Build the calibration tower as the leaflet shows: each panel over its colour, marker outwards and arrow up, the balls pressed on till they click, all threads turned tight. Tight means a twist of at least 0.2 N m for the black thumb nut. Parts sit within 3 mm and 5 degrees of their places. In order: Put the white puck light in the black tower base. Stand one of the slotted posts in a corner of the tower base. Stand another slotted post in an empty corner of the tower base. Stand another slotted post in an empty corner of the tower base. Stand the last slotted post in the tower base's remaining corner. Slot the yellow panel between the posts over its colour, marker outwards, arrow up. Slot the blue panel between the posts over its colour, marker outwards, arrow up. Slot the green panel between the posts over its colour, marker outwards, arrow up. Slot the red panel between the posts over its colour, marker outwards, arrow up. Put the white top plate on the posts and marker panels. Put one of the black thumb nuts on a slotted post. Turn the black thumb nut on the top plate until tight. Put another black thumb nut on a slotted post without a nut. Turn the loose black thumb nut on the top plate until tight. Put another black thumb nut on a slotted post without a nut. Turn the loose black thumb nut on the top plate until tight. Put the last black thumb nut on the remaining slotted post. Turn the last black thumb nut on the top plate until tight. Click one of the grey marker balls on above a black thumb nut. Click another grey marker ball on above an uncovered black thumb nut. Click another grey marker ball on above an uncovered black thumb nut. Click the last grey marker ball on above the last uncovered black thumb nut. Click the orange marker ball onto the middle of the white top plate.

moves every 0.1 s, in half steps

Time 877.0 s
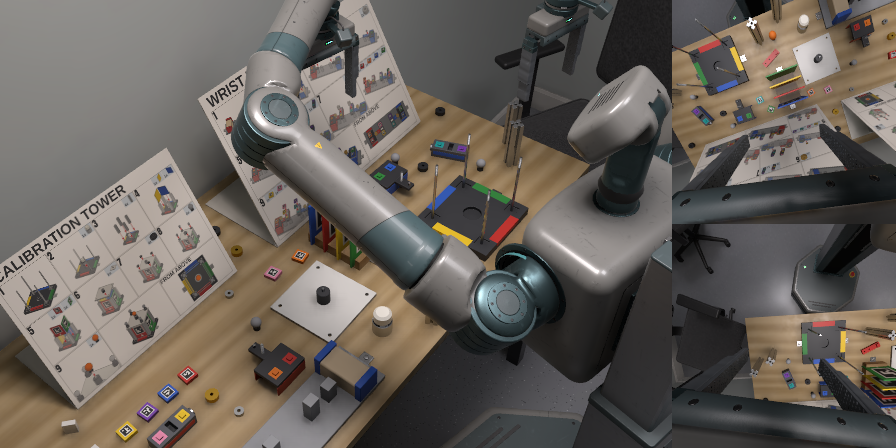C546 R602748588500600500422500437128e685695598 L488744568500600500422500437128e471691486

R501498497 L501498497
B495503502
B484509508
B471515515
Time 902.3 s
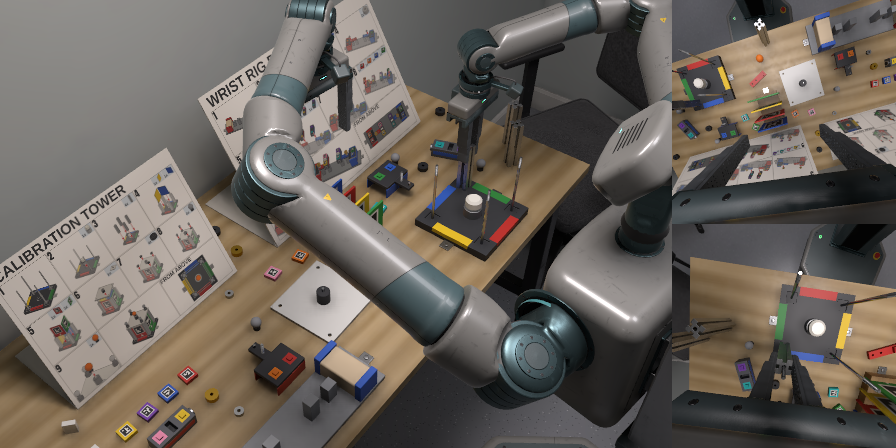C546 R565793584501600500437500422025e648707594 L486745541500600500426500432128e474691458

R500494500501500502500
R501492497501500502500
hold
R501492497498500501500
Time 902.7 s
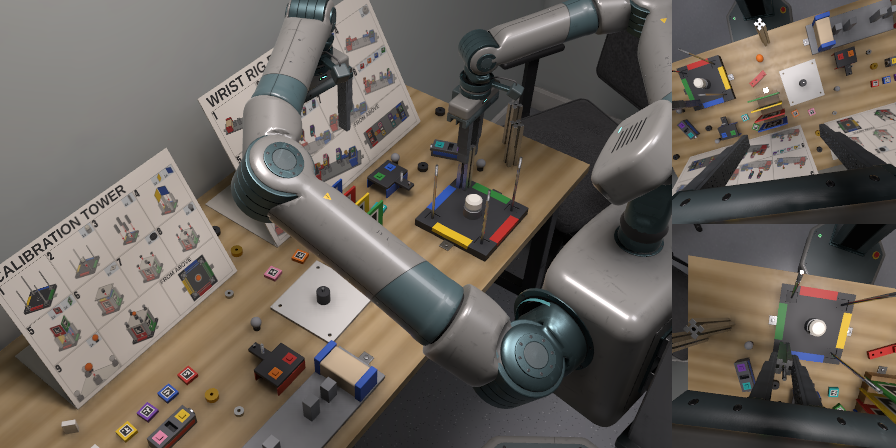C546 R565792585500600500437500422025e649707594 L486744541500600500426500432128e474691458

R501494497497500499500
R501496497498500497500
R501498497502500496500
hold
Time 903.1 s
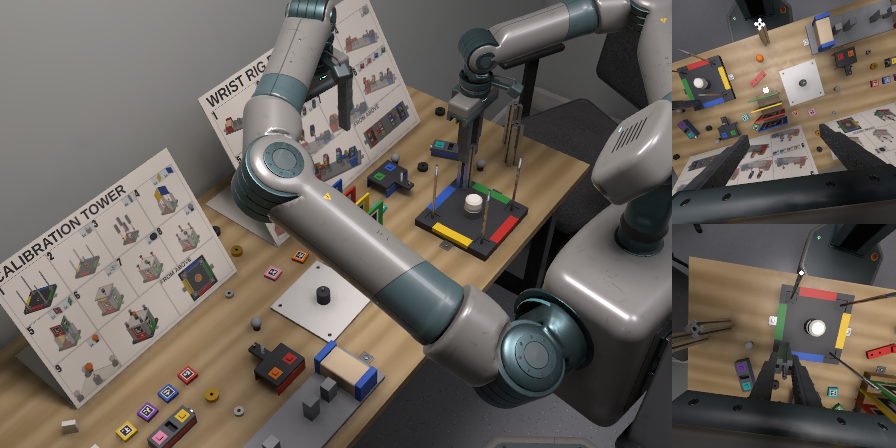C546 R565792585500600499437500422025e648707594 L486744541500600500426500432128e474691458

R499498498504500500500
R500496500504500502500
R500496500502500503500
R499496498498500504500
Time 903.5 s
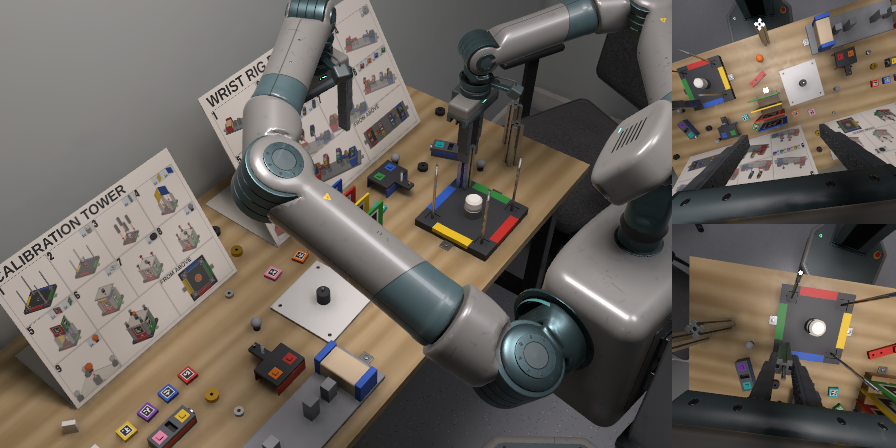C546 R565792584500600500437500422025e648707594 L486744541500600500426500432128e474691458

R499496498497500502500
R500498496497500499500
R501498497498500497500
R501498497500500496500
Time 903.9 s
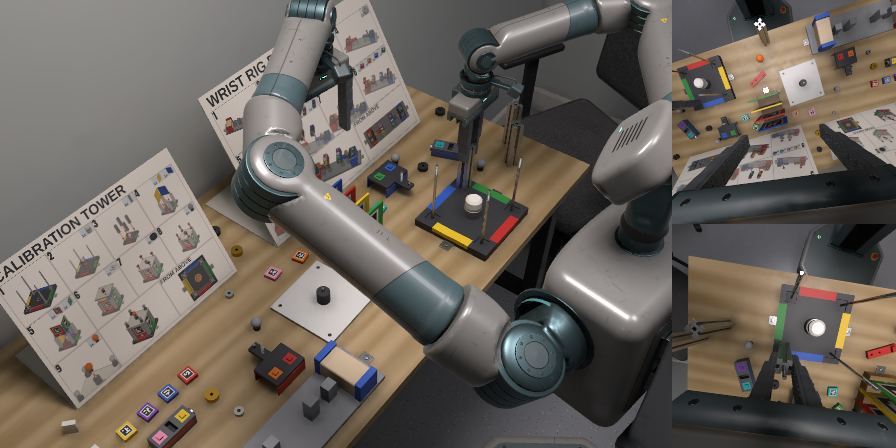C546 R565792585500600499437499422025e648708594 L486744541500600500426500432128e474691458

R502498499504500495500
R502498499505500497500
R500498500506500499500
R502502499503500501500
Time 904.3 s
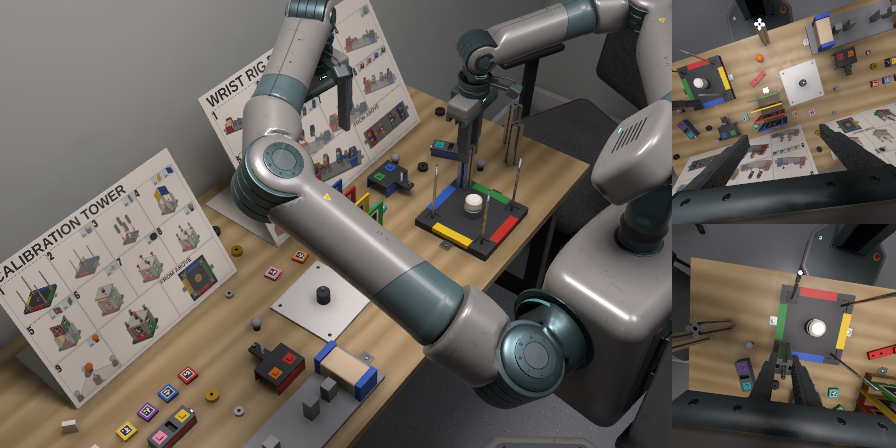C546 R565792584501600500437501422025e647707594 L485744541500600500426500432128e474691458

R502504499501500502500
R502504499498500501500
hold
R501500497
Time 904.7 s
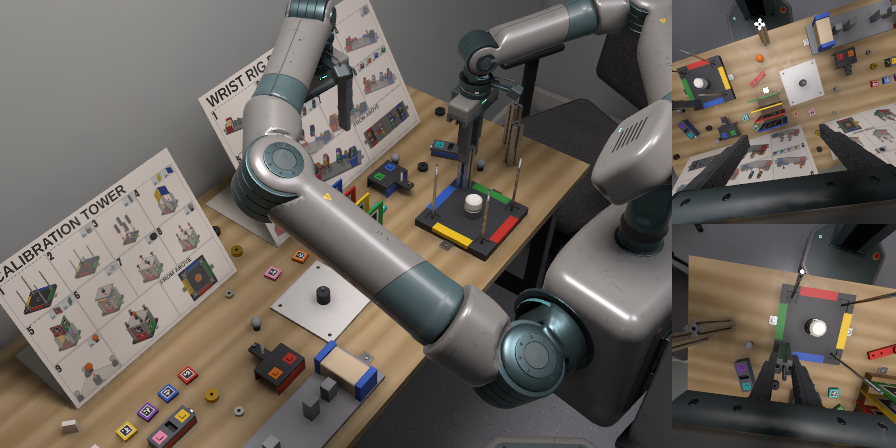C546 R565793585500600500437500422025e648708594 L486744541500600500426500432128e474691458

hold
hold
R501500497500500500513
R501498497
hold
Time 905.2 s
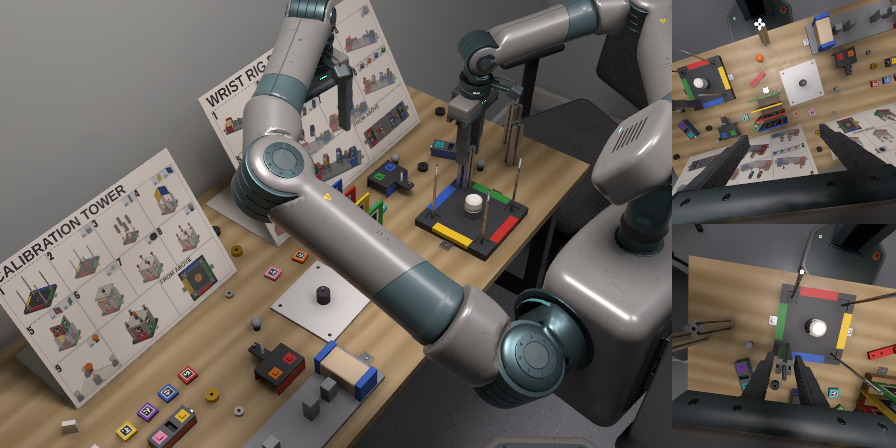C546 R565793585500600500437500422038e648708594 L486744541500600500426500432128e474691458

hold
hold
R501470497
R501438497
R499402498e505456485
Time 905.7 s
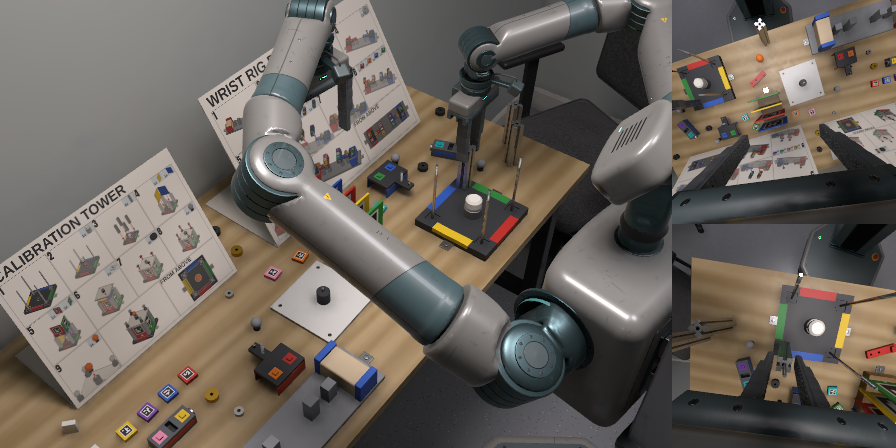C546 R565789585500600500437500422038e649706594 L486744541500600500426500432128e474691458

R504382500500504500503e509446481
R526388517500516500500
R555414538500532500504
R582456561500548500500
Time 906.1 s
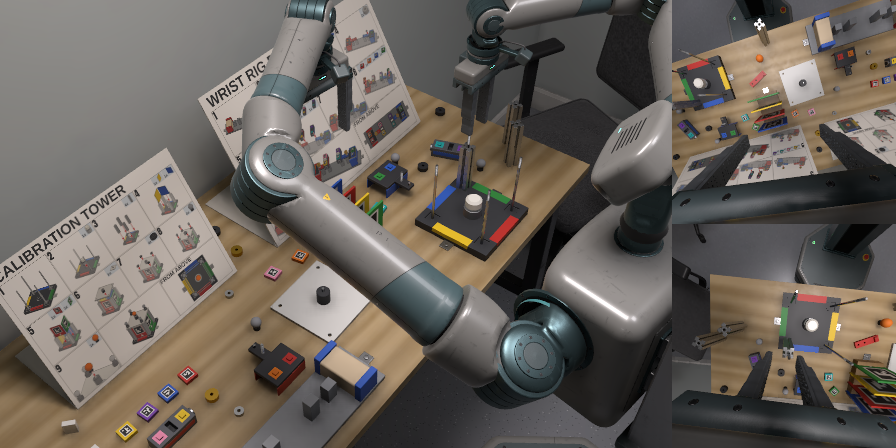C546 R567773586500600500433500425043e654699591 L485744541500600500426500432128e474691458

R599490574500560500500e589518494
R609512582502564499500e594528494
R606524582502564499500e588532492
R595534572502556499500
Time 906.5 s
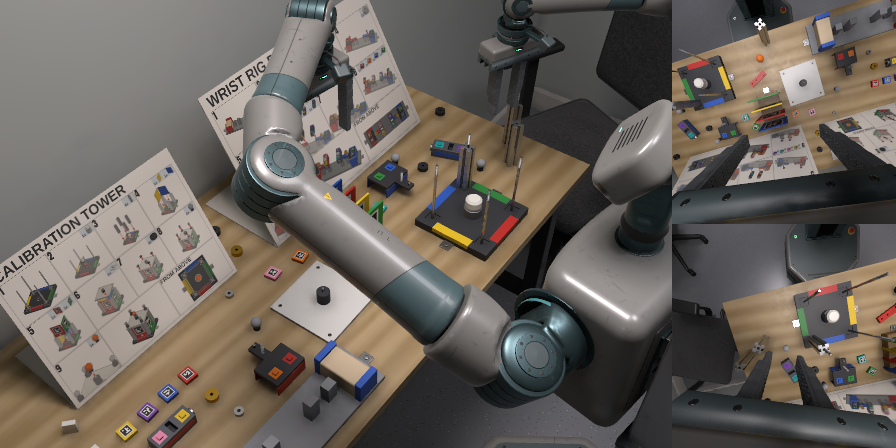C546 R586771601499600500410500456043e671703589 L486744541500600500426500432128e474691458

R578544558502544499500
R549548536502526499500
R524548516
R506538503
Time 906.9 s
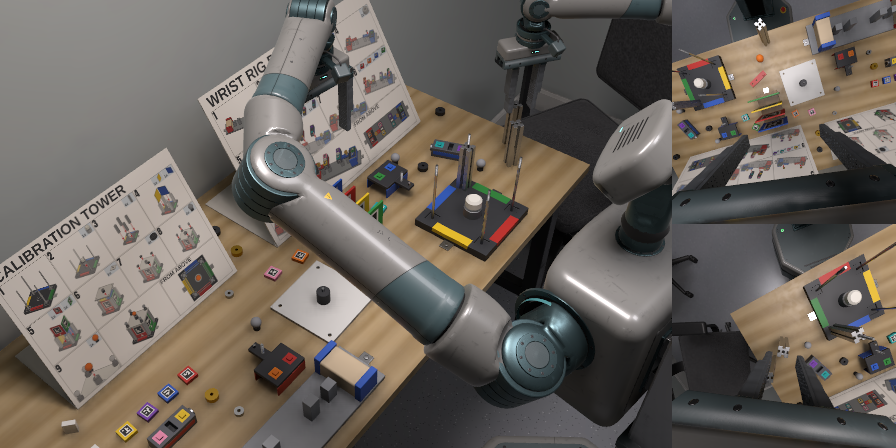C546 R596778609500600500403500474043e679709589 L486744541500600500426500432128e474691458

R501524497
R501514497500500500500
R501508497
hold
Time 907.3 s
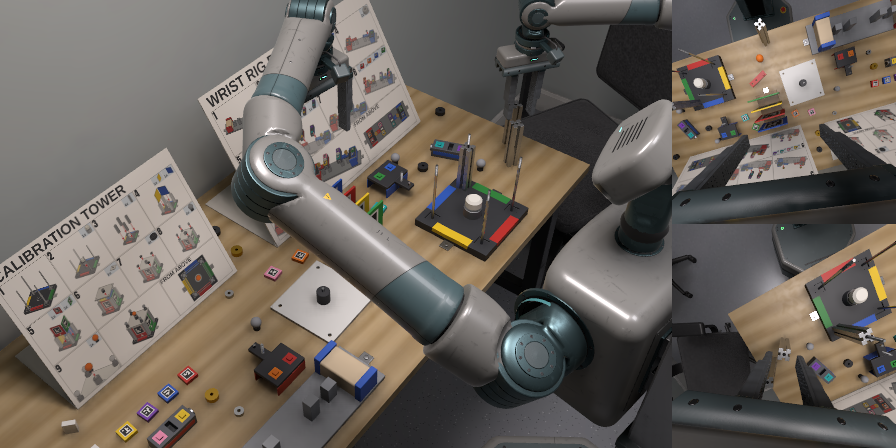C546 R596783609500600500403500474043e679711589 L486744541500600500426500432128e474691458

hold
hold
R501498497
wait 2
R500518496
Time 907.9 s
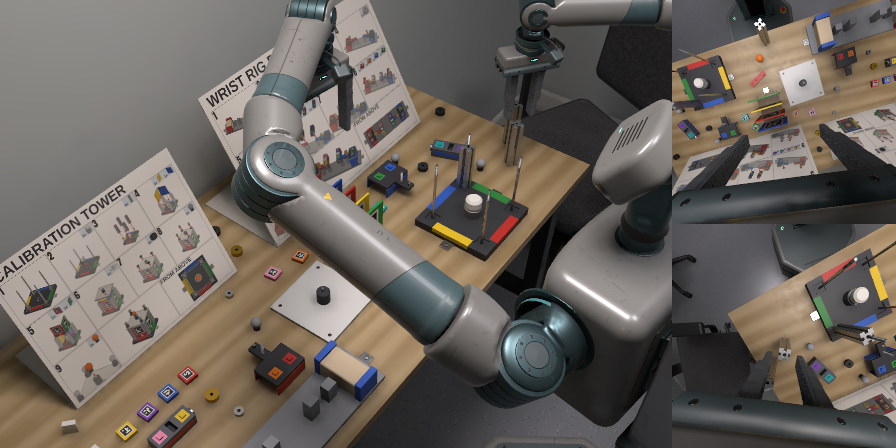C546 R596784609500600500403500474043e680711590 L486744541500600500426500432128e474691458

R500538496500502500500
R500552496e492514507
R500556496
R500546496
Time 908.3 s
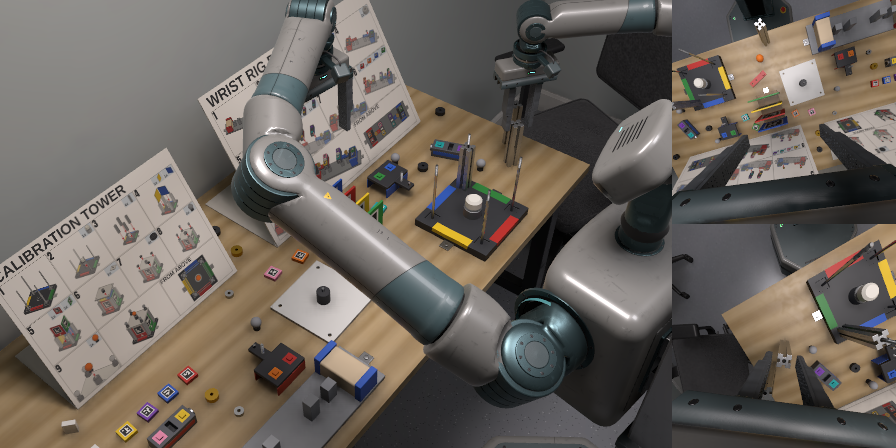C546 R596792609500600500403500475043e679713590 L486744541500600500426500432128e474691458

R500534496
R501520497
R501510497
hold
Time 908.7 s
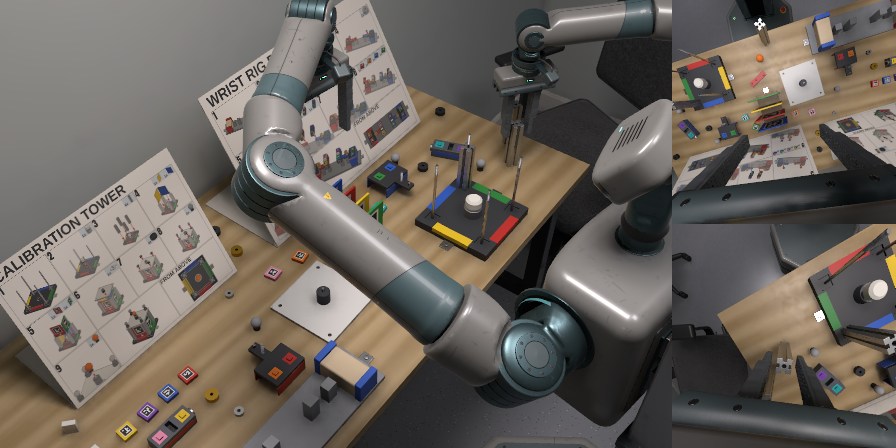C546 R596796609500600500403500475043e679715591 L486744541500600500426500432128e474691458

hold
hold
R501498497500500500460
R501498497500500500460
R501498497500500500460
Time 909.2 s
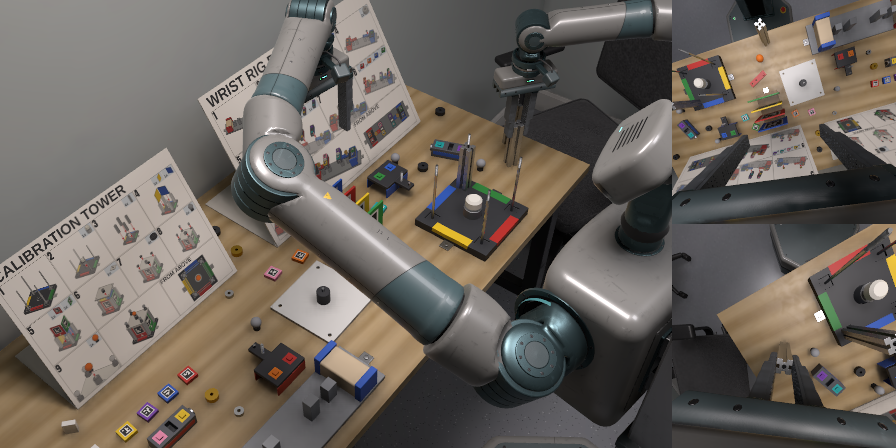C546 R596797609500600500403500475024e679715591 L486744541500600500426500432128e474691458

hold
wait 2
R498468497
R491438493
R475402489502492499500e475456496
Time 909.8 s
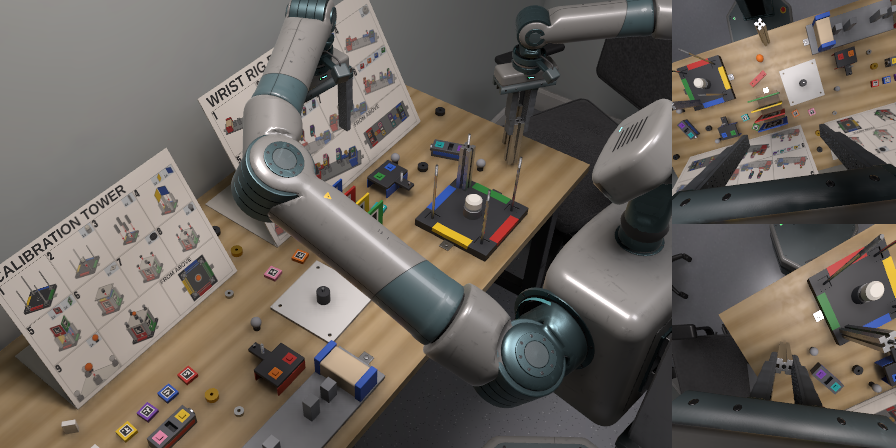C546 R596793609500600500403500475025e679714591 L486745541500600500426500432128e474691458

R457382481502482499500e459442497
R439376475502476499500e440432496
R427378471500472500500
R417384465500472500500
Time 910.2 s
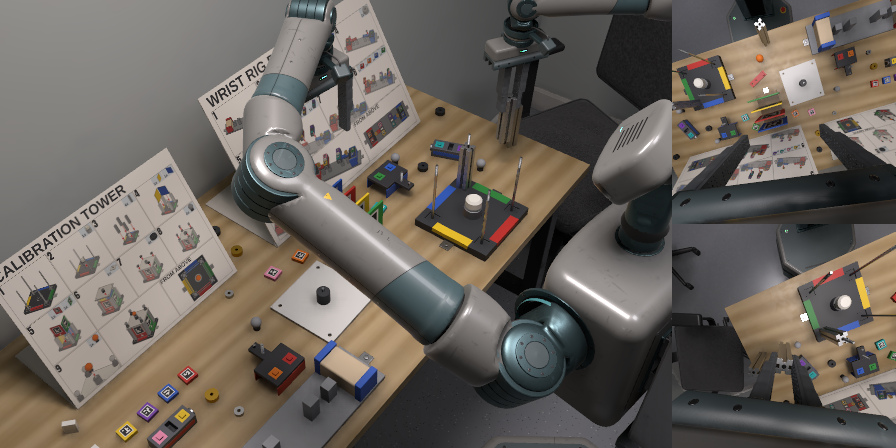C546 R587773606500600501407500464025e671704590 L486744541500600500426500432128e474691458

R410388462500472500500
R408394454500472500500
R406400446500472500500e401440486
R407410432500472500500e403442481
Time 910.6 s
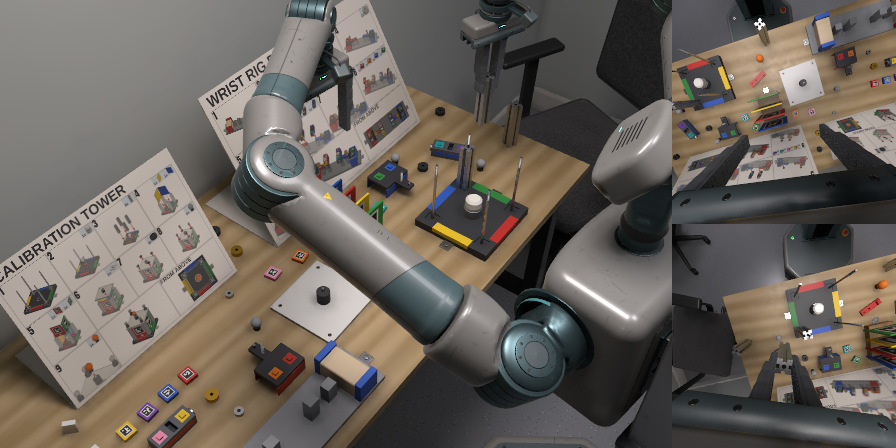C546 R572756599500600500414500449025e656694588 L486744541500600500426500432128e474691458

R408420419500472500500e405446477
R414438402500472500500e411454476
R421452389500472500500e416460475
R430470377501472502500e423466476
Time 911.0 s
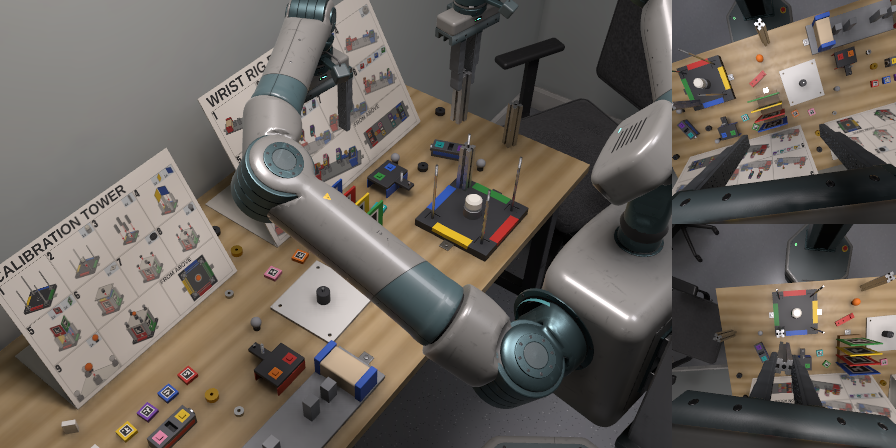C546 R557744584501600500423501436025e642685584 L486744541500600500426500432128e474691458

R437484372500472500500e426472476
R448502380498474501500e432480479
R455518396498476501500
R474532432
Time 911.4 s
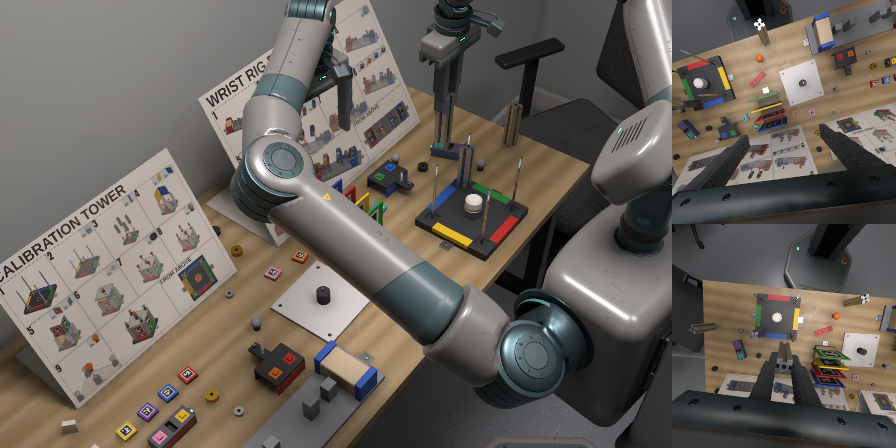C546 R548743566500600501433501426025e630680580 L486744541500600500426500432128e474691458

R487538466
R497534488
R501524497
R502514499
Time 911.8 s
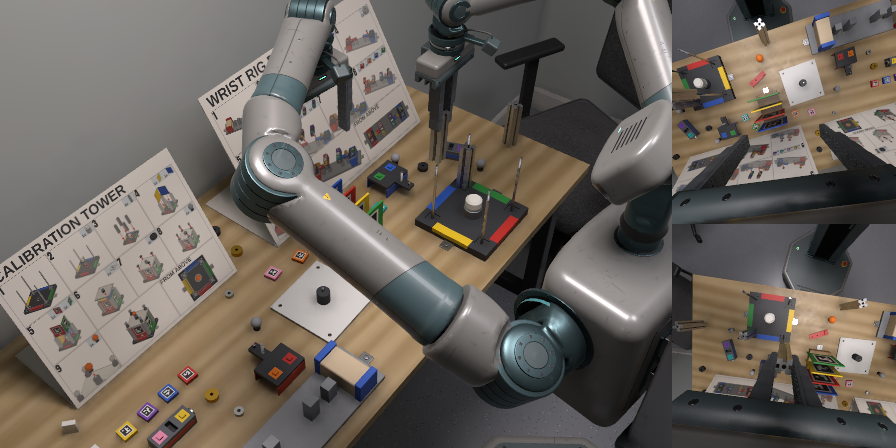C546 R545750560500600500437500423025e628682581 L486745541500600500426500432128e474691458

R501508497
hold
hold
hold
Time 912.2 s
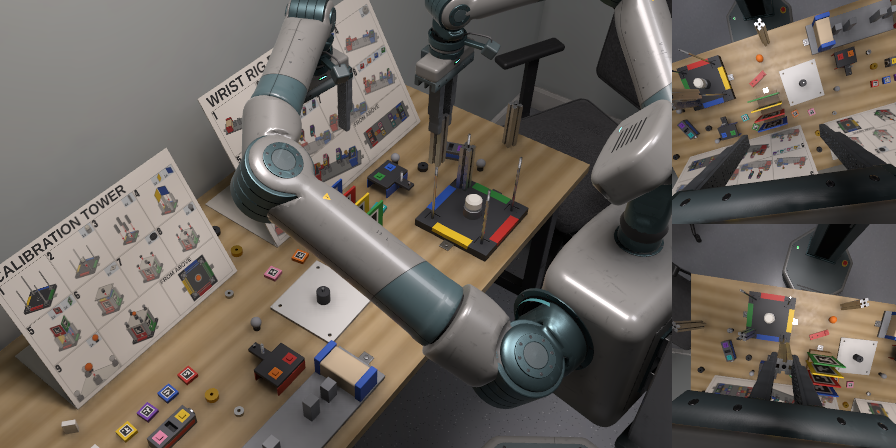C546 R545751560500600500437500423025e628683581 L485744541500600500426500432128e474691458

R502498499
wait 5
R503502498500498500500
R503506498
R503512498
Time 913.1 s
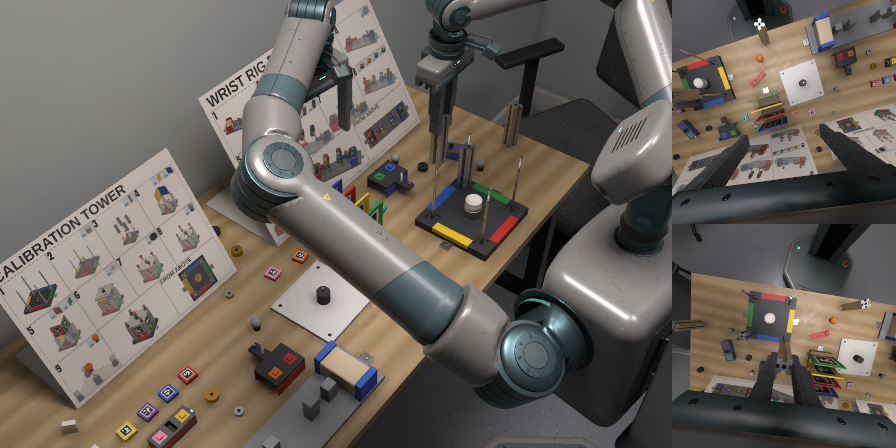C546 R546752560500600500437500422025e628683582 L485744541500600500426500432128e474691458

R502512499
R502514499
R502512499
R502510499
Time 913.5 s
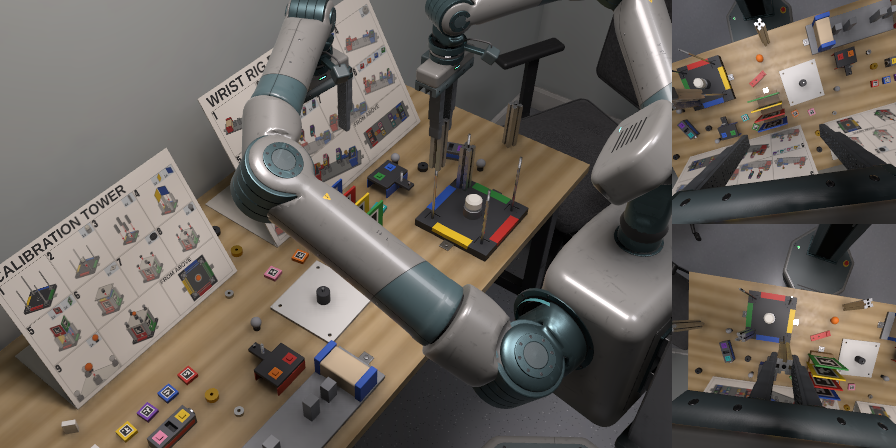C546 R546755560500600500437500422025e628684582 L485744541500600500426500432128e474691458

hold
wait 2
R502496496
hold
R501510497
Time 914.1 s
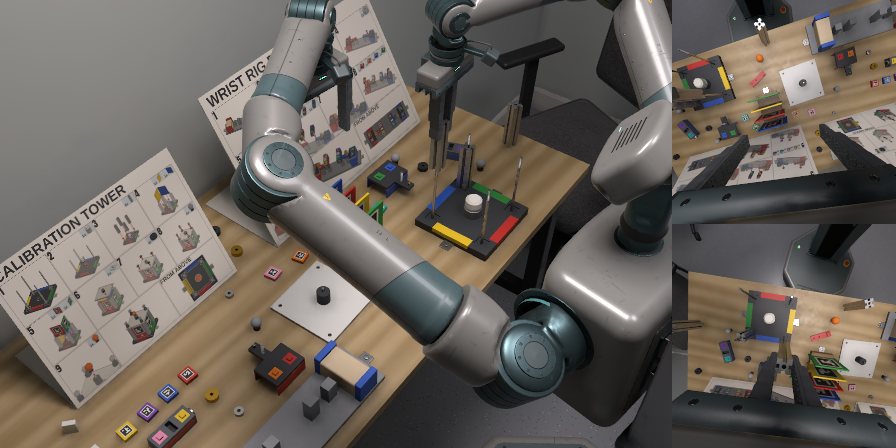C546 R546755560500600500437500422025e628685583 L485744541500600500426500432128e474691458

R501532497e491512505
R502564499e488526512
R502590499e485538518
R502608499e481550523
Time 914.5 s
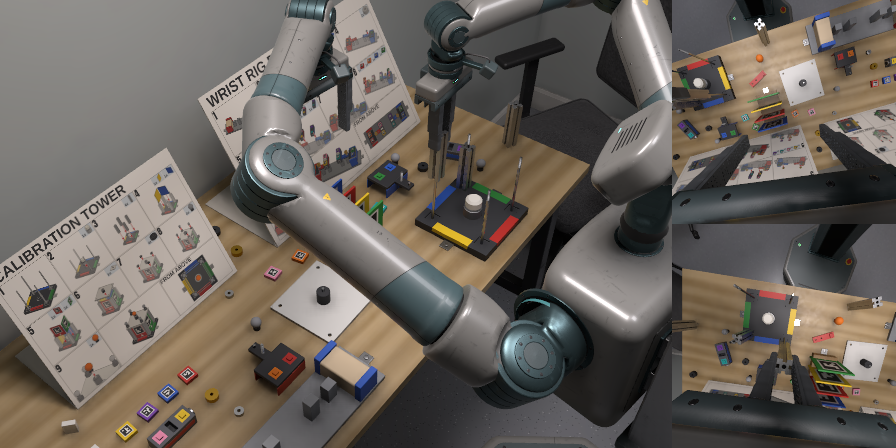C546 R546764560500600500437500422025e627688584 L485744541500600500426500432128e474691458

R502616499e479556524
R501614497
R502610496
R502592496
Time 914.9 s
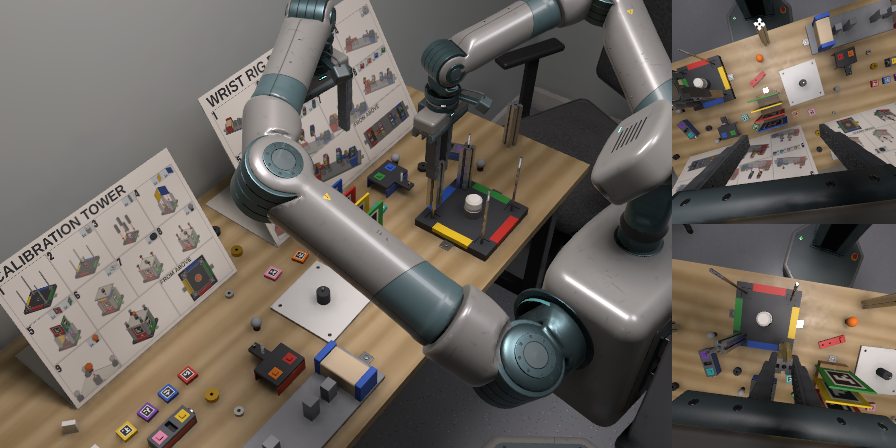C546 R546784560501600500437500422025e623697588 L485745541500600500426500432128e474691458

R501564497
R501536497
hold
hold
